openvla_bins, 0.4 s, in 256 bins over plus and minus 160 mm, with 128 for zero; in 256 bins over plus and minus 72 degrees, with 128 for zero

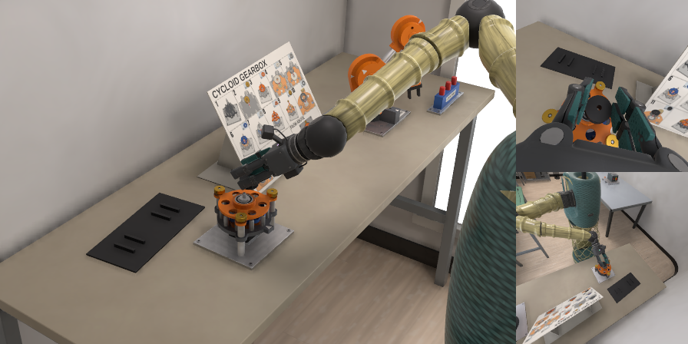R -24 1 1669, -72 32 61, 44 -47 77, 41. Base. Camera 1888, 1 -86 -51

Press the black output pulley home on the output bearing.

120 136 127 128 127 128 3 128 128 128
